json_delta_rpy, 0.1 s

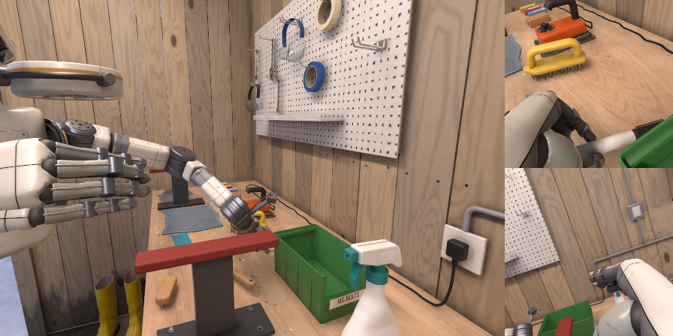R 451 -32 1266, -12 91 -41, 90 27 35, 96, tips 15 -12 123, 21 106 124, 4 106 125, -13 107 122, -28 104 102. L 452 473 936, 36 25 -90, 57 -82 0, 4, tips 16 -34 124, 16 -61 125, 7 -45 63, -10 -42 57, -22 -40 52. Camera 745 -219 1342, -42 88 -20, 90 43 -2

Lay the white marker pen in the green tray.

{"left": {"position": {"x": -0.3, "y": 1.2, "z": 19.4}, "grip": 0.00, "thumb": {"thumb_x": 0.9, "thumb_y": -1.2, "thumb_z": -0.1}}}
